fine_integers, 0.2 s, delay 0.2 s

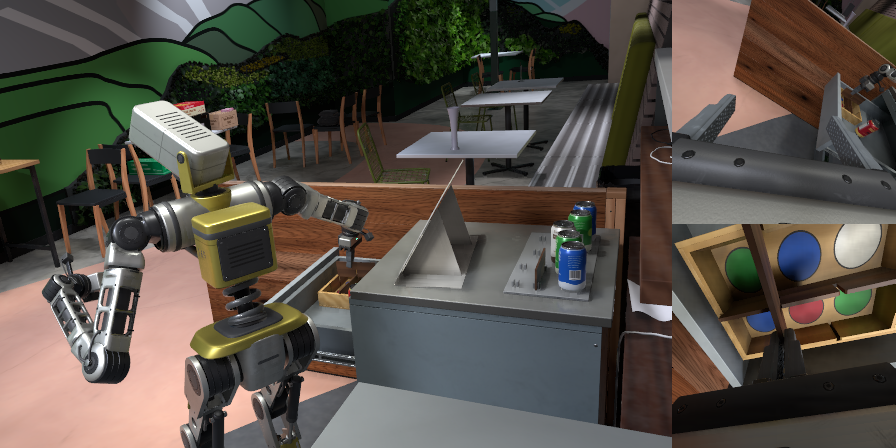R 367 -621 106, 11 6 -99, -50 86 -1, 4. L 336 230 321, 60 -73 -33, -69 -68 25, 110. Base. Camera -1392 546 950, 80 -51 -31, -56 -82 -10
36698,-62096,10581,-7903,29132,370,382,33645,22985,32101,20439,-6480,12836,11000,0,0,0

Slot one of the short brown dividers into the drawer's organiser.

36513,-62247,8122,-7797,28764,591,10,33635,22987,32107,20437,-6482,12839,11000,-11,-4,2
